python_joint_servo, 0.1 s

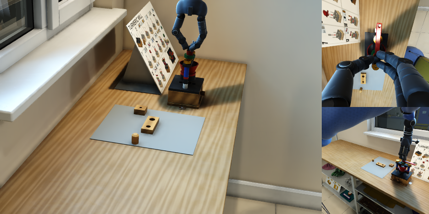R joints 121 38 -129 104 -67 19 -38, 767 -278 223, -1 0 -100, -99 -16 1, 4, tips 0 -14 176, 15 12 177, -15 14 177. Torso joints 642. Base. Camera 261 1483 814, 29 -86 -42, -94 -35 6
arm.servo_j([2.117, 0.669, -2.245, 1.820, -1.170, 0.337, -0.655])
arm.gripper.move(0.004)
arm.move_thumb(0.000, -0.014, 0.176)
arm.move_index(0.015, 0.012, 0.177)
arm.move_middle(-0.015, 0.014, 0.177)
torso.move(0.642)
base.move(0.000, 0.000, 0.000)

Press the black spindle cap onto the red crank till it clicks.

arm.servo_j([2.111, 0.669, -2.247, 1.821, -1.166, 0.334, -0.654])
arm.gripper.move(0.000)
arm.move_thumb(0.000, 0.007, 0.166)
arm.move_index(0.015, -0.005, 0.170)
arm.move_middle(-0.015, -0.003, 0.170)
